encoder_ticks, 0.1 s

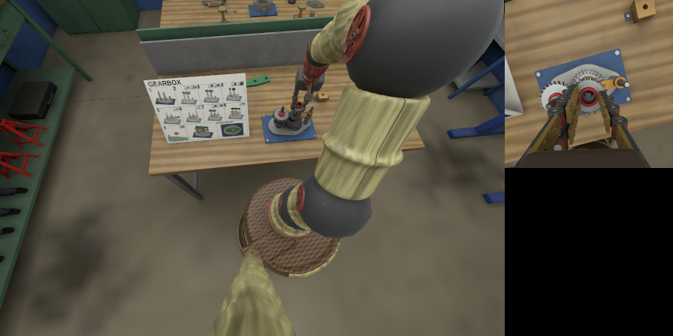R joints 36 -7 30 111 0 36 -2, 414 -284 195, 14 -11 -98, -57 -82 1, 30. Torso joints 196. Camera 24 162 841, 32 -17 -93, -47 -88 0
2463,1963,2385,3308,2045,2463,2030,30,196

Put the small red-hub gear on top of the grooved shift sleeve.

2463,1975,2402,3311,2046,2430,2030,0,196
